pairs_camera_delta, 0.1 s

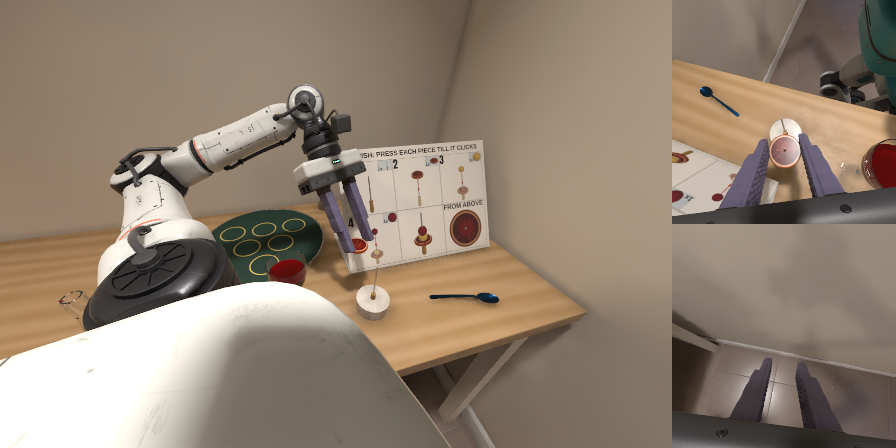R 506 287 -23, 39 69 62, 30 54 -79, 34. L 42 32 435, 36 92 13, -75 38 -54, 41. Base. Head 63 34. Camera 422, 0 -83 -56

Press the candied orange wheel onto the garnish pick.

R: position x=+0 y=+0 z=+0 | L: position x=+1 y=+0 z=-1 grip=-10 | base forward=+0 left=+0 turn_left=+0.0
